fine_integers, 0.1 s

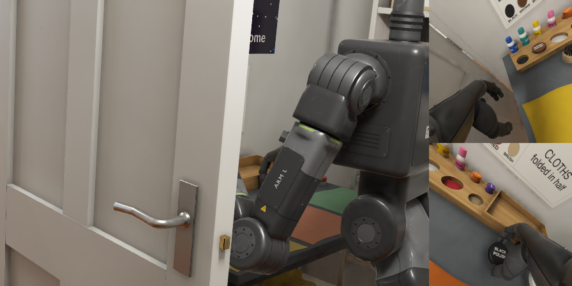R 451 -340 29, 0 0 -100, 99 -15 0, 49, tips 15 13 125, 24 77 126, 6 77 126, -10 40 66, -21 39 59. L 417 220 102, 0 0 -100, -100 -7 0, 57, tips 15 -11 124, 24 -83 125, 6 -83 126, -10 -40 66, -21 -39 60. Base. Camera -520 1343 537, 57 -80 -20, -80 -59 8
45072,-33952,2869,23815,20465,7,4893,1524,1308,12458,2360,7667,12554,628,7736,12614,-958,3987,6602,-2114,3941,5929,41723,22025,10158,-22994,21384,-5,5688,1518,-1084,12449,2373,-8275,12539,642,-8270,12554,-967,-4000,6637,-2131,-3882,5991,0,0,0

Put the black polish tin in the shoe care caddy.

45049,-33948,2859,23800,20470,-18,4789,1523,1192,12454,2360,7167,12554,628,7712,12585,-962,3979,6603,-2093,3943,5935,41729,22021,10155,-22991,21382,-11,5688,1539,-1085,12447,2371,-8294,12540,626,-8313,12600,-968,-3999,6643,-2146,-3887,5960,0,0,0
